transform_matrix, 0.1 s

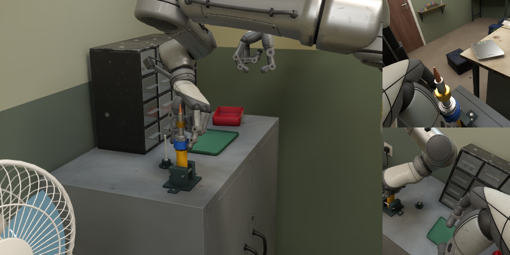R 497 -93 1137, -9 23 -97, 93 37 0, 15, tips 16 28 122, 17 73 124, 6 47 80, -11 44 71. L 552 168 1010, 6 37 -93, 98 -17 -1, 25, tips 14 -21 134, 16 -79 135, 7 -47 79, -11 -43 71. Base. Camera -66 1000 1364, 55 -78 -30, -82 -57 -2
right matrix: -0.359 0.929 -0.089 0.497 0.901 0.370 0.225 -0.093 0.242 0.001 -0.970 1.137; gripper: 0.015; thumb: 0.016 0.028 0.122; index: 0.017 0.073 0.124; middle: 0.006 0.047 0.080; ring: -0.011 0.044 0.071
left matrix: 0.164 0.985 0.060 0.552 0.913 -0.174 0.369 0.168 0.374 -0.006 -0.927 1.010; gripper: 0.025; thumb: 0.014 -0.021 0.134; index: 0.016 -0.079 0.135; middle: 0.007 -0.047 0.079; ring: -0.011 -0.043 0.071
base: 0.000 0.000 0.000

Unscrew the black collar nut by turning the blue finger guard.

right matrix: -0.359 0.929 -0.088 0.497 0.901 0.370 0.225 -0.094 0.242 0.001 -0.970 1.136; index: 0.017 0.074 0.124
left matrix: 0.582 0.777 0.239 0.551 0.716 -0.629 0.302 0.170 0.385 -0.005 -0.923 1.011; gripper: 0.026; thumb: 0.014 -0.022 0.133
